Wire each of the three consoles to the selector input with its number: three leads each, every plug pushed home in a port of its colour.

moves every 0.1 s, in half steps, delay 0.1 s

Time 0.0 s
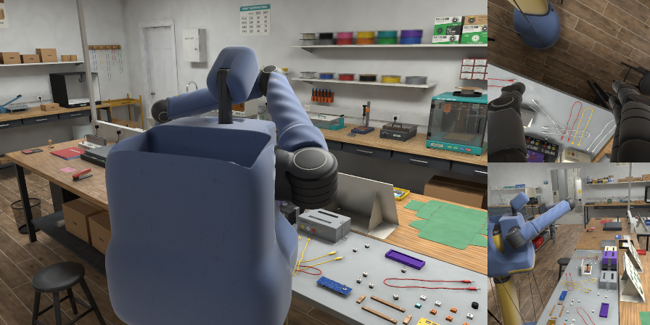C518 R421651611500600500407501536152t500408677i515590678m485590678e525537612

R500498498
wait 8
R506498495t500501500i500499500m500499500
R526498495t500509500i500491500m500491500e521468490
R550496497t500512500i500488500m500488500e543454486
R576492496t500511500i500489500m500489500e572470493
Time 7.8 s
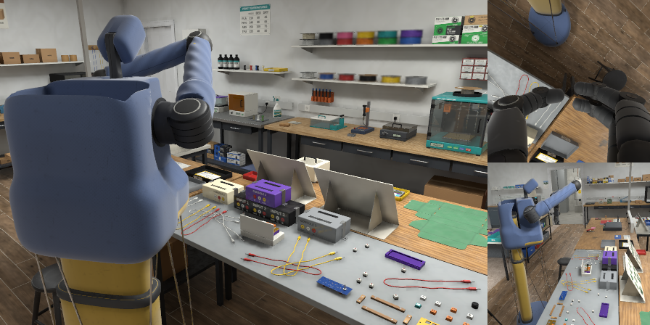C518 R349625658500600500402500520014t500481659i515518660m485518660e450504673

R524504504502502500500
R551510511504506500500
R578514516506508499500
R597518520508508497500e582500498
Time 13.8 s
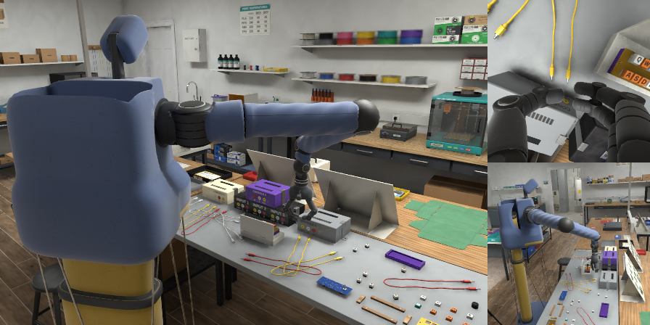C518 R562700655500600500405500531014t500481659i515518660m485518660e596562565

R498498498
R497508494
R495530486500502498500
R490548481500504496500e498530504
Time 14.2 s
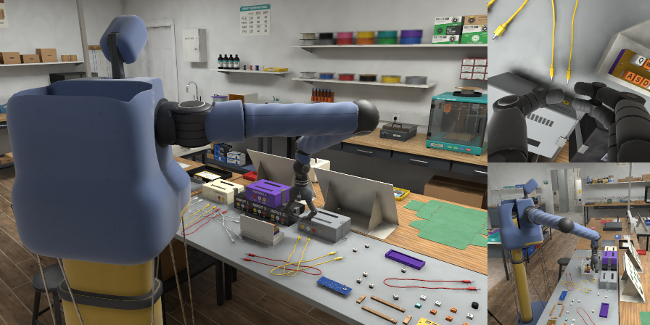C518 R562704653500600500405500532014t500481659i515518660m485518660e595563566

R490558477500504496500e498536504
R492562477500504496500
R492560481500504498500
R492554483500504498500
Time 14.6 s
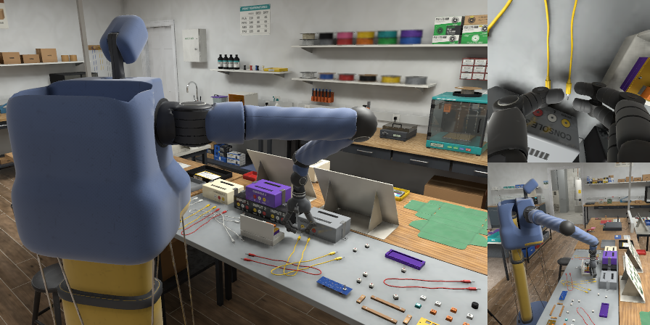C518 R560718649503600498406503535014t500481659i515518660m485518660e595570569

R495540488
R495524494
R498508498
R498506498
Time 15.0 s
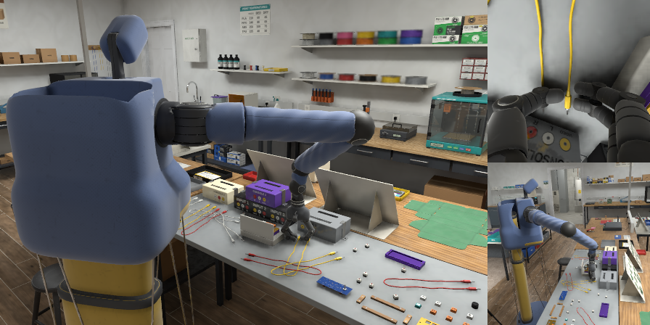C518 R560724648504600499407504536014t500481658i515518660m485518660e594572571

Rt500499500
hold
hold
hold
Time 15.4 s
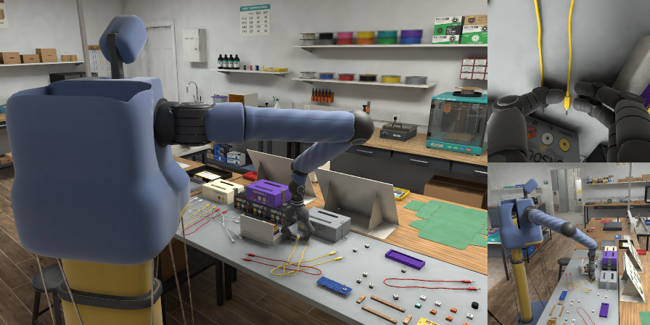C518 R560724648505600499407505536013t500482657i515518660m485518660e594572571

R500500498t500498502
R500498498t500503502i500496500m500496500
Rt500504501i500495500m500495500
Rt500505500
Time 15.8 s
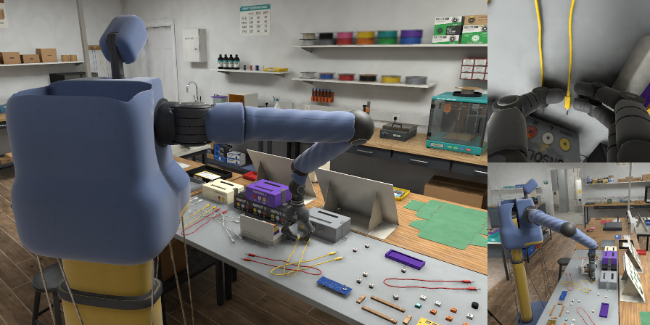C518 R560724648504600499407504536009t500484658i515515660m485515660e594572571

Rt500504500i500495500m500495500
Ri500495500m500495500
Rt500498500i500495500m500501500
Rt500499500i500499500m500499500
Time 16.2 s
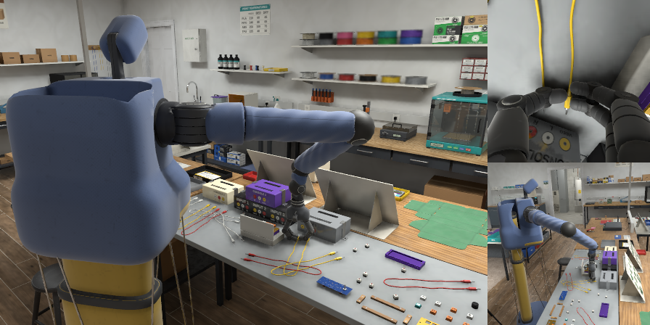C518 R560724648504600499407504536003t500486659i515510660m485512660e594572571

Rt500502499i500499499m500498499
R498498496t500504499i500499499m500496499
R498492496
R498486498
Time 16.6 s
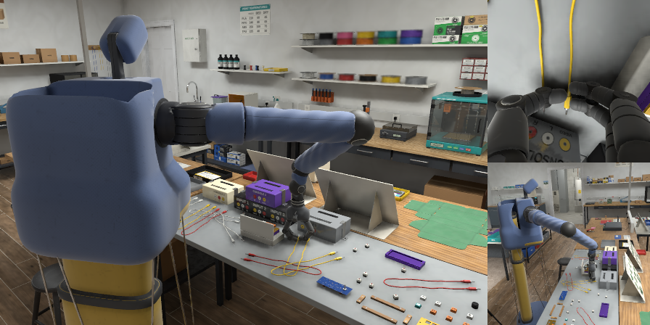C518 R560723648504600499407504536002t500486659i515509660m485512660e594572570

R498480498
R498478498
R498478500
R498478500
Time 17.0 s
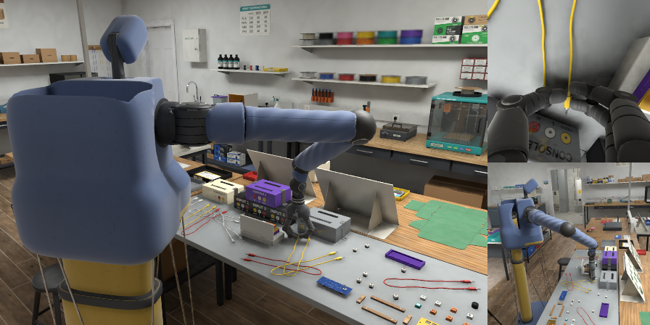C518 R560720648503600499407503536002t500486659i515509660m485512661e595571568

R498484498
hold
hold
R496476500500502500500
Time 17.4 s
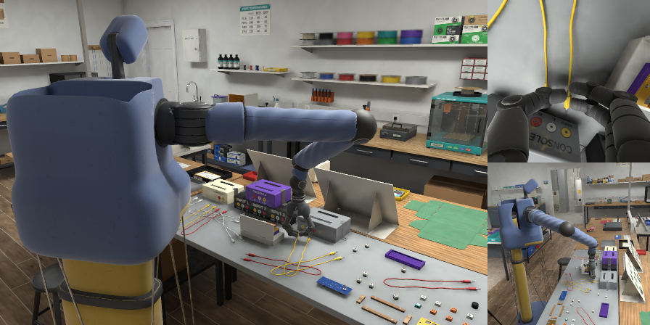C518 R560718648503600499407503536002t500486659i515509660m485512661e595571568

R493456509502510500500e501486494
R489464527506534501500e500486504
R484488540508552501500
R487518533506540499500
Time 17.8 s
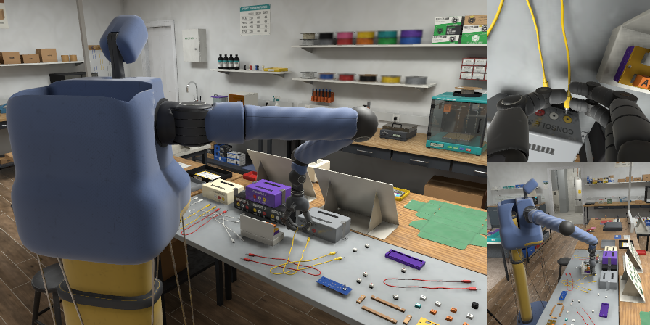C518 R558712653503600502417501556002t500486659i515509660m485512661e595569569

R494536519504518500500
R497526506502506500500
R498506498502502500500
hold
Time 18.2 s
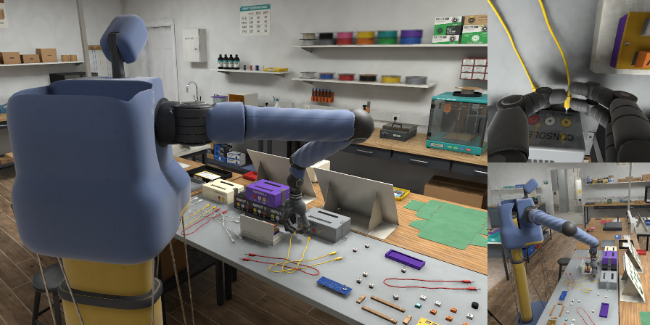C518 R557718656503600503423500563002t500486659i515509660m485512661e594571572

hold
hold
hold
R498498500
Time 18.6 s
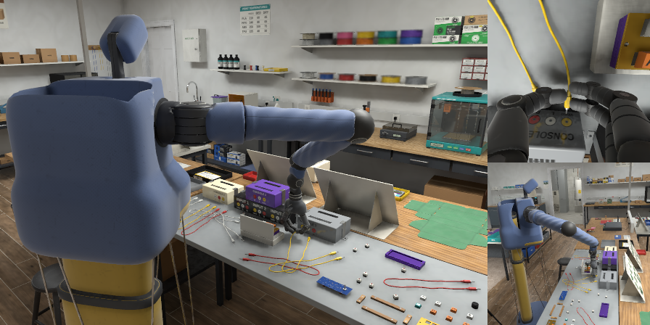C518 R557718656503600504423500563002t500486659i515509660m485512661e594571572

R498498500
hold
hold
R498496500
R503494508502500498500
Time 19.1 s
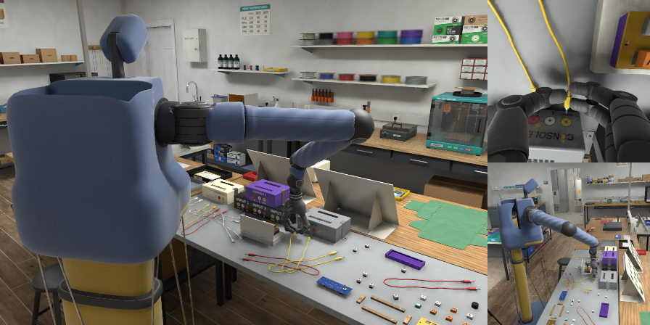C518 R557718656503600504423500563002t500486659i515509660m485512661e594571572

R508494515504502498500
R507496513
R507496509
R505496508
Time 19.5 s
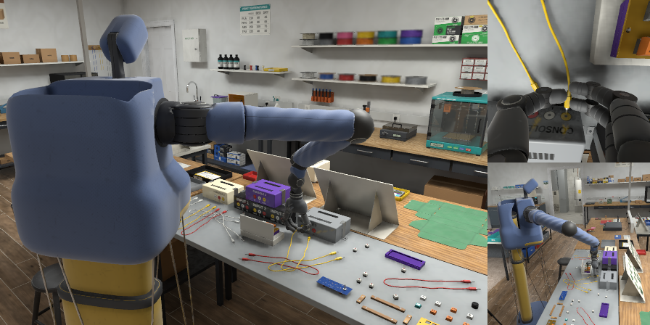C518 R560718659504600505423500564002t500486659i515509660m485512661e594571573

R503496506
R502496504
R502496504
hold
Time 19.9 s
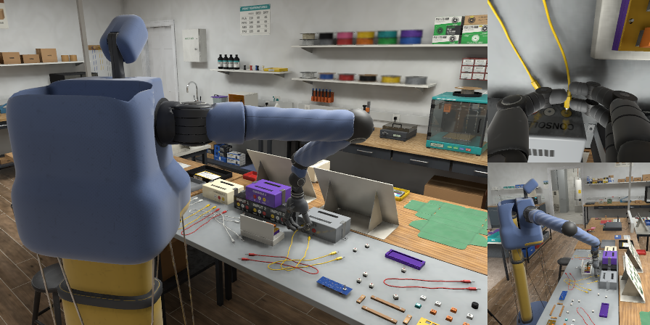C518 R561718661504600505423500564002t500486659i515509660m485512661e594571573

hold
hold
hold
R500496502t500505497i500497498m500495497
R502494502t500510494i500493496m500491495
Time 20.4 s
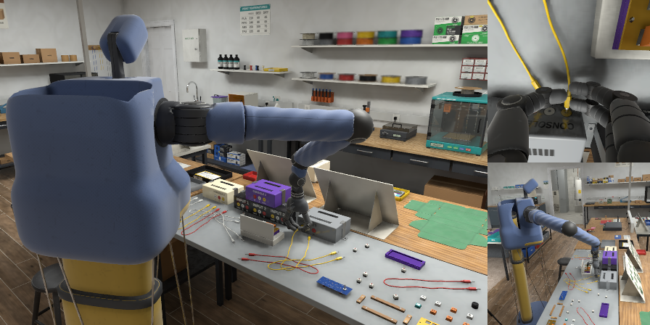C518 R561718661504600505423500564002t500486659i515509660m485512660e594571573

R502494504t500516490i500489494m500486493
R502496504t500517489i500489494m500485492
R505496508t500518489i500489494
R507496509t500517488m500484491
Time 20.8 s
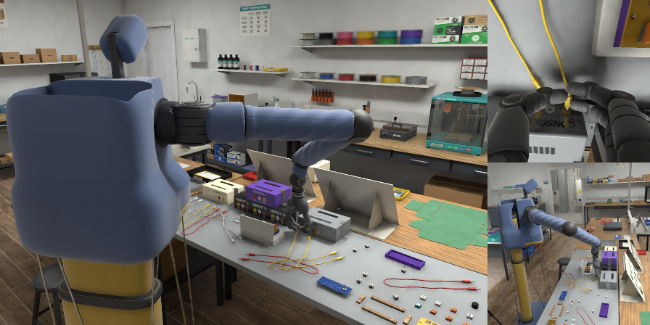C518 R562717661504600505423500564000t500488659i515506658m485513661e594571574

R507496511t500517488i500490494m500483491
R507494513t500518488
R507494513
hold
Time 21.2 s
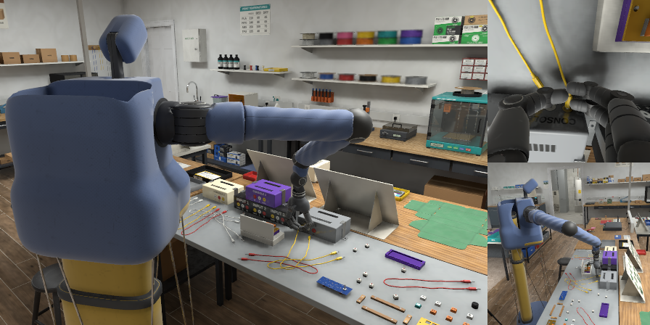C518 R563717662504600505423500564000t500488659i515506659m485513661e594571574

R500496504
R498496500
R496496500
R496496498
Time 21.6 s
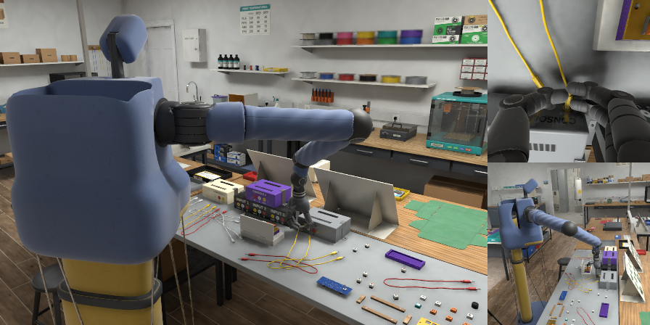C518 R563717662504600505423500564000t500488660i515506659m485513661e594571574

hold
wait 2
R496496498
R494494497
hold
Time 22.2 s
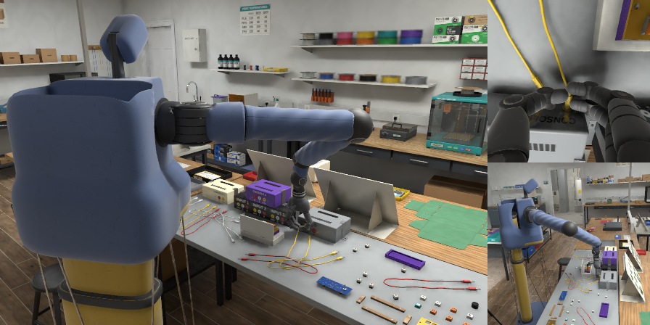C518 R563717662504600505423500564000t500488660i515506659m485512661e594571574

Ri500489493m500482490
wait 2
R496496496t500516488i500491494m500484491
Rt500507494i500499498m500493495
Rt500497498i500509501m500502498
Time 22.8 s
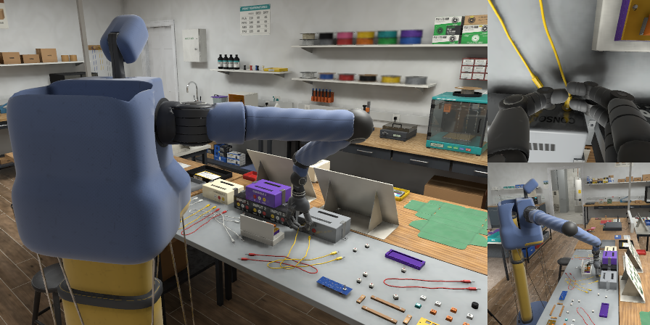C518 R562717662504600505423500564000t500488660i515506659m485512661e594571574

Rt500493499i500511501m500506499
Rt500493500i500511501m500506499
Rt500495500i500506501m500505500
Rm500502500
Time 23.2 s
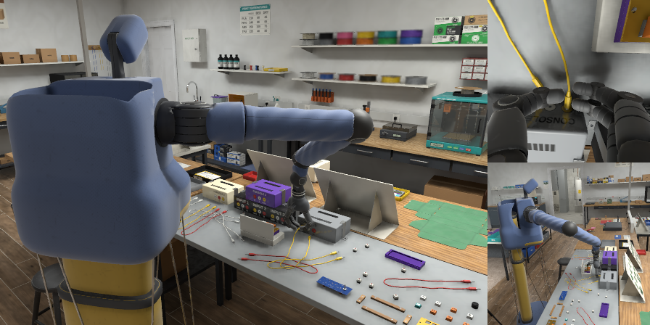C518 R562717662504600505423500564014t500481659i515518660m485518660e594571574

hold
R496488496t500501500
R491474491e501490494
R480462478498500502500
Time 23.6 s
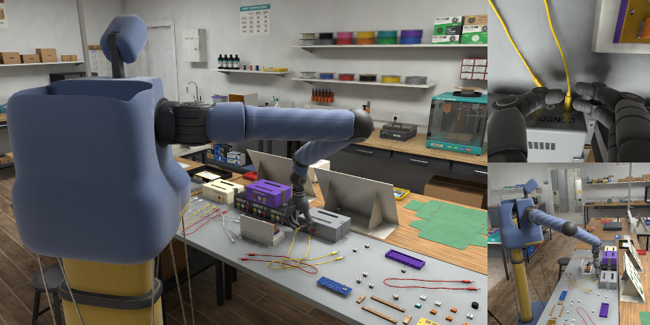C518 R562715661504600505423500564015t500481658i515518660m485518660e594570573

R466456463494500505500
R461460456492500505500
R464468461492500505500
R473478475
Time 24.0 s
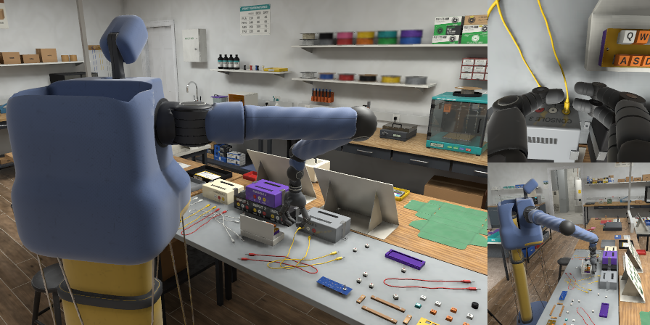C518 R554707653501600501423500564014t500481659i515518660m485518660e595568567

hold
hold
hold
hold
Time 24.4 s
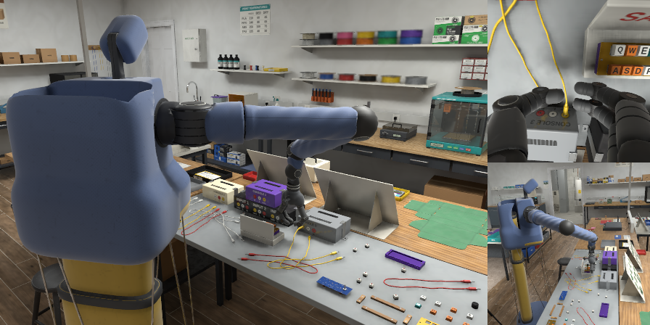C518 R553706652500600500423500564014t500481659i515518660m485518660e595568567

R506490483500494500500
R517486466500484500500
R530496443500470500500
R541512426500458500500
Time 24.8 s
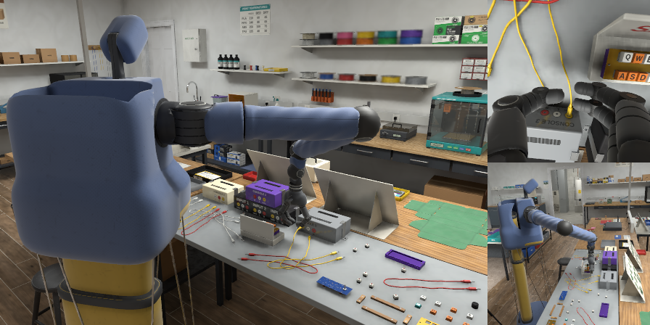C518 R557705645500600500416500554014t500481659i515518660m485518660e596567558

R544522421500452500500
R543524427500454500500
R534524442500466500500
R520522462500480498500
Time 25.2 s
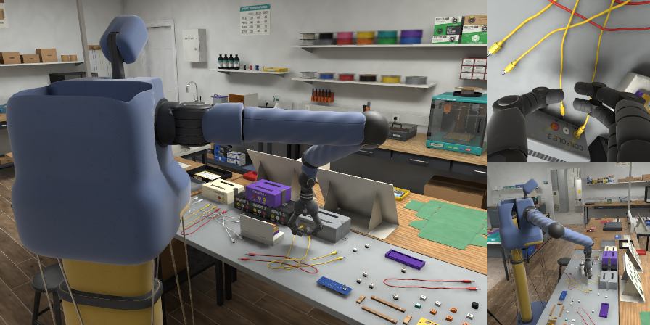C518 R567711630499600500403499524014t500481659i515518660m485518660e597568542

R508510481500492498500
hold
hold
hold
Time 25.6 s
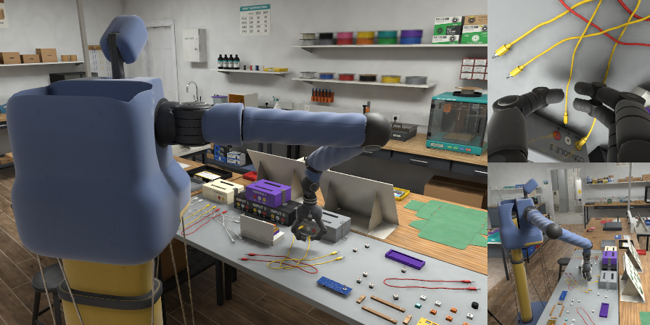C518 R568712628500600500402500520014t500481659i515518660m485518660e597569540

R502506520500500496500e502494538
R507514546497498490500e501500572
R513516565497496486500e499506589
R511522565497496486500e495506593
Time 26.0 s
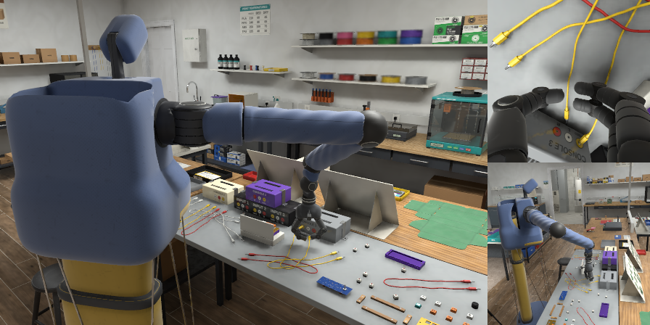C518 R570716636506600499402506519014t500481659i515518660m485518660e597569553

R510524561499498486500
R509526549499498488500
R505526526
R499522506
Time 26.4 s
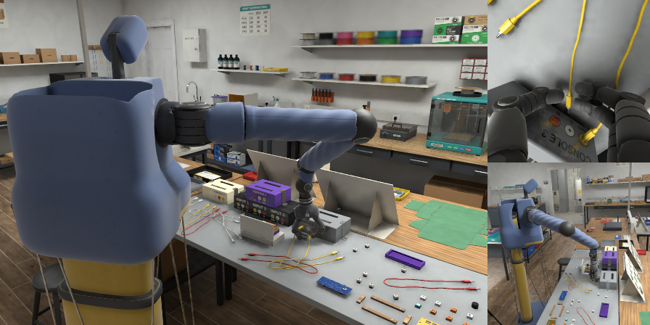C518 R573722647513599497402513517014t500481659i515518660m485518660e595571569

R498510498502500498500
hold
hold
Rm500499500
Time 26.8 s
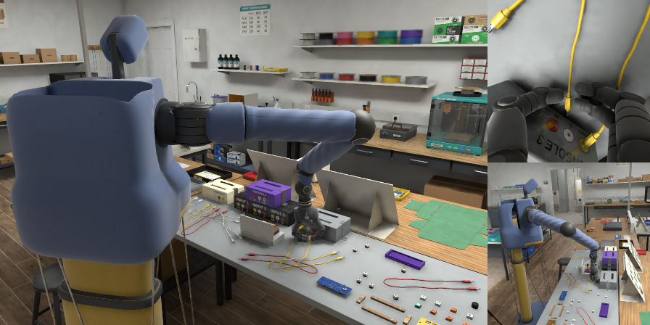C518 R573724647514599498402514517014t500481659i515518660m485518660e595572570

hold
R498498498
hold
R500498498
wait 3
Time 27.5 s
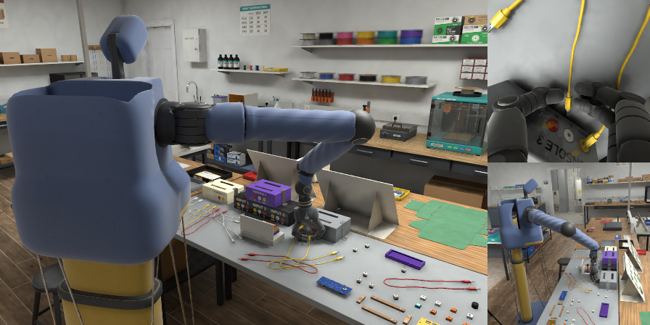C518 R573724647514599498402514517014t500481659i515518660m485517660e595572570

R498500498m500501500
R498502498
R498502498
Ri500500501m500501501
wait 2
R500500500m500502502
R500500502t500504500i500497501m500497501
Rt500505500i500496501m500496501
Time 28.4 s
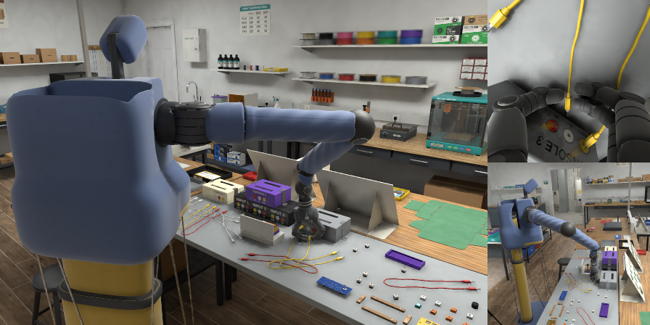C518 R573724648513599498402513517012t500482659i515516659m485517660e595572570

Ri500496501m500496501
R498500500t500504500i500496500m500495500
Rt500499500i500496500m500500501
Ri500495500m500501500
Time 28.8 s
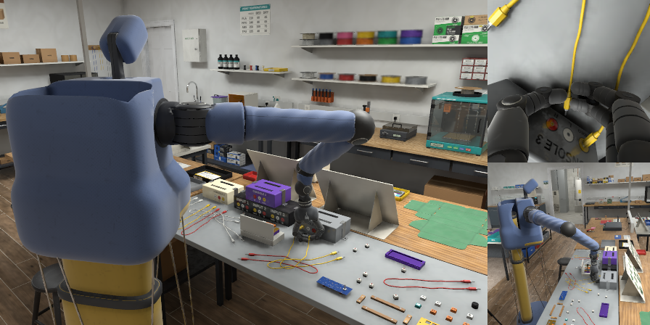C518 R573724648513599498402514517004t500486659i515511660m485513660e594572570

hold
Ri500495500
Ri500495500
hold
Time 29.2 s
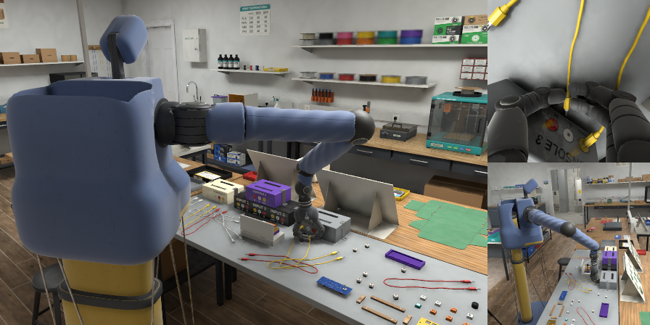C518 R573724648514599498402514517003t500484659i515507660m485513659e594572570

Rt500501500i500500499m500500501
Rt500504499i500499499m500499500
Rt500504498m500498500
R500492498t500504498
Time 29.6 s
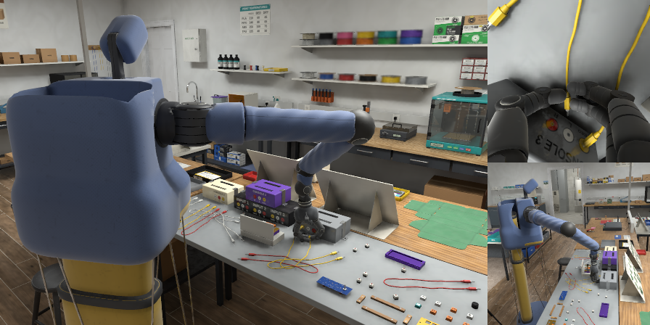C518 R573724648514599498402514517002t500485659i515506660m485513659e594572571

R500486498
R498482498
R496480498t500502499
R496478498
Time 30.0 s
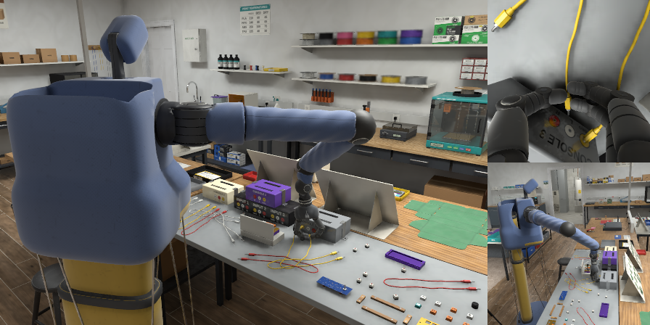C518 R573721648514599498402514517001t500486658i515506660m485513660e595571569

R498478498
R498484498
hold
hold
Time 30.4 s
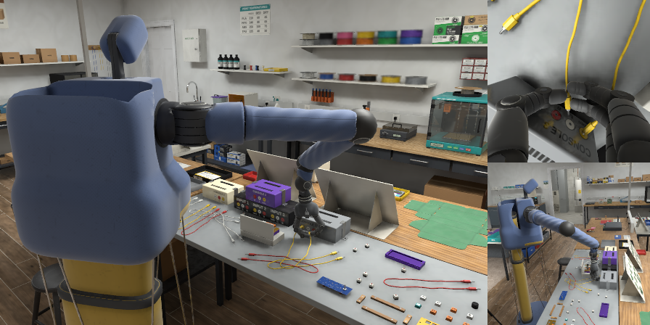C518 R573719648514599498402514517001t500486658i515506660m485513660e595570568

hold
R498472500
R498442500
R494416501e504472478
R490402501t500503499i500498499
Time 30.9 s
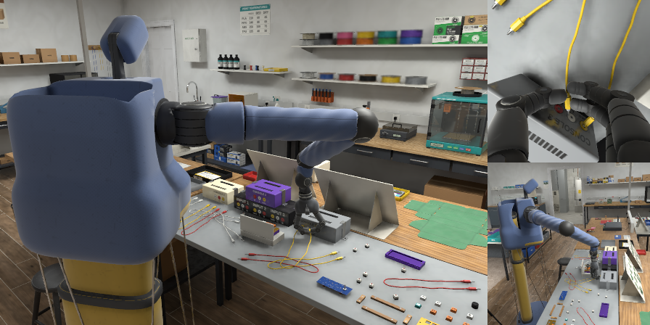C518 R573711648514599498402514517001t500486658i515506660m485513660e596567564

R488390505m500497499
R487388507498502500500
R483386510498506502500
R477388512498506502500i500497499e498474500
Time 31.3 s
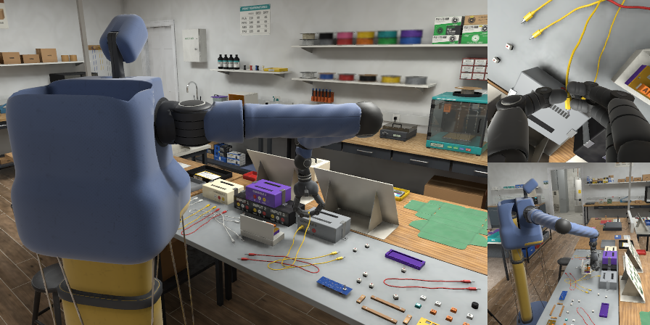C518 R571687649513599499403513518001t500486659i515506660m485513660e596561557

R474394517498508500500e499470510
R472402521498510500500e498470518
R470418521498510502500t500503498e496462522
R470434519498510502500e495454527
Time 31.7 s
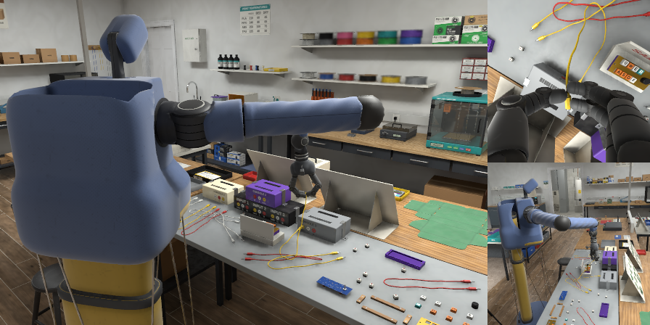C518 R566666653512599499404512524001t500486659i515506660m485513660e596554560

R472442517498508502500e494454525
R472444519500510502500i500498499e492456525
R457438530500518504500e490454537
R436434545502524504500e485450554
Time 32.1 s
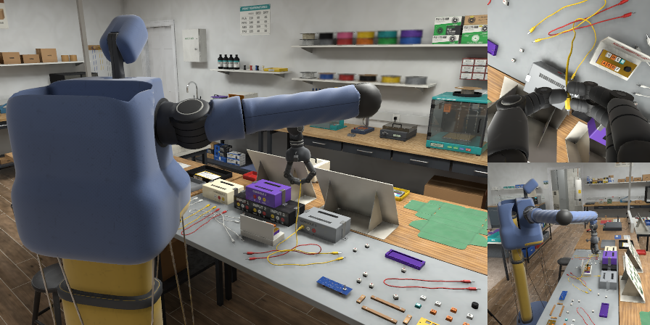C518 R560653658510599498406510532001t500486659i515506660m485513660e594544566

R419454556505530506500e481458568
R414482563505534506500e480474576
R418520561505532506500e478492581
R425552554505528506500e481510574
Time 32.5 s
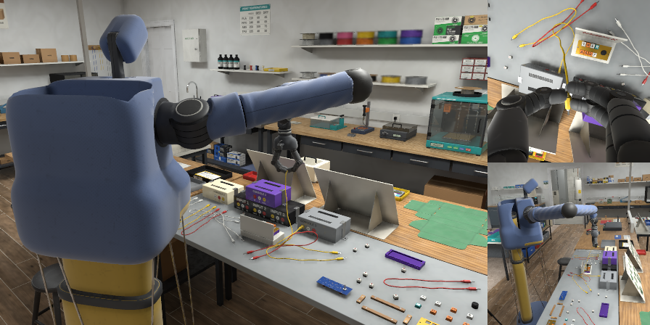C518 R543646671507600499416506554001t500486659i515506660m485513660e589536584

R436576545507524505500e484526564
R447590535507520505500e484536560
R459598528504516504500e487544554
R466602524504514502500e489550547
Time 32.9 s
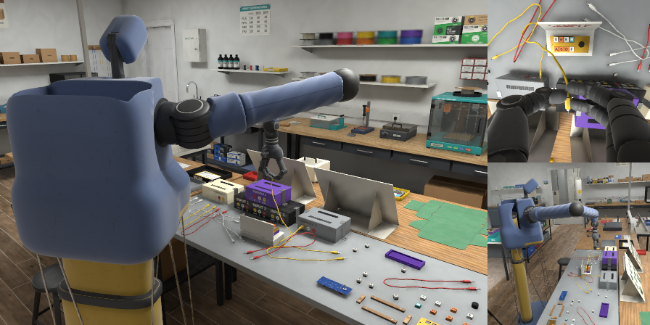C518 R530664681504600501426503568001t500486659i515505660m485513660e584541600

R472608517506510501500e490554539
R475608515504506502500e490556537
R481608510504504502500e489560533
R487610507e491562527
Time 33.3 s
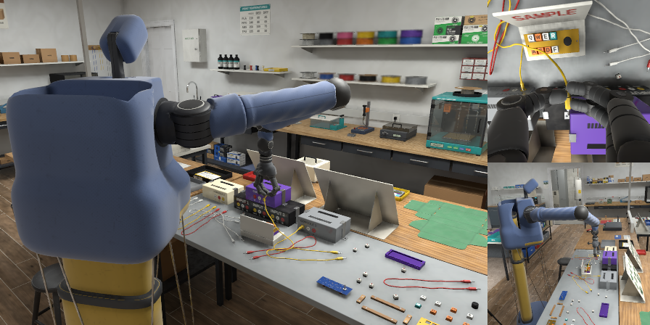C518 R524688685504600502431501573001t500486659i515505660m485513660e581553611

R492608503
R494604501
R498586498
R500564498
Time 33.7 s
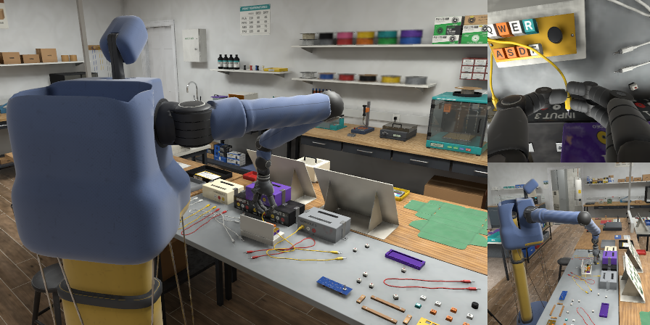C518 R522711687503600502432501573001t500486659i515505660m485513660e577565617

R500536498
R500512496502502500500
hold
hold
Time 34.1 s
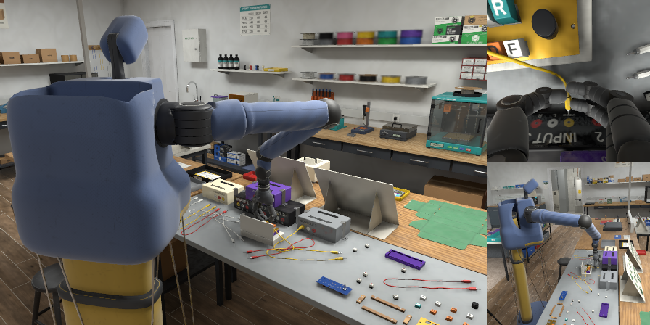C518 R523718687503600503432500574001t500486659i515505660m485513660e577568617

R505496506496500504500
R509494513493500507500
R511494513
R507496509498500502500
